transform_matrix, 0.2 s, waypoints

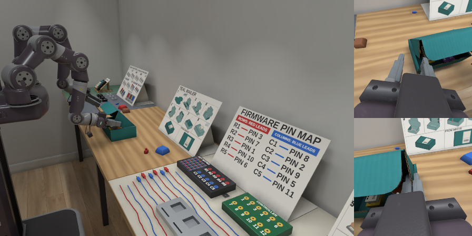R 470 -97 898, 95 4 -32, 6 -100 2, 6. L 416 134 961, 79 -20 -58, -34 -93 -14, 42. Base. Camera 168 -1397 1396, 43 84 -34, 89 -45 1
right matrix: 0.319 0.055 0.946 0.470 0.040 -0.998 0.045 -0.097 0.947 0.024 -0.320 0.898; gripper: 0.006
left matrix: 0.506 -0.342 0.792 0.416 -0.309 -0.929 -0.204 0.134 0.805 -0.142 -0.576 0.961; gripper: 0.042
base: 0.000 0.000 0.000

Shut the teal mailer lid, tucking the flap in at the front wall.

right matrix: 0.323 0.053 0.945 0.471 0.037 -0.998 0.044 -0.098 0.946 0.021 -0.325 0.897; gripper: 0.000
left matrix: 0.467 -0.644 0.606 0.423 -0.560 -0.746 -0.360 0.119 0.684 -0.171 -0.709 0.985; gripper: 0.045
base: 0.000 -0.001 0.000
